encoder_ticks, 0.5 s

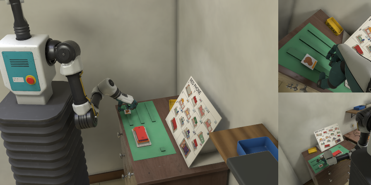R joints -15 10 105 -27 -80 77, 309 -377 40, 0 -1 -100, 33 -95 1, 26, tips 16 18 107, 16 75 108, 7 44 74, -10 40 66, -21 39 60. Torso joints 460. Base. Camera -1413 -725 1196, 85 14 -51, 13 -99 -5
1876,2161,3248,1741,1136,2921,26,16,18,107,16,75,108,7,44,74,-10,40,66,-21,39,60,460,0,0,2048

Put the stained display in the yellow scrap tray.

1871,2165,3251,1745,1137,2924,27,16,19,106,16,76,108,7,44,74,-10,40,66,-21,39,60,460,37,11,2048
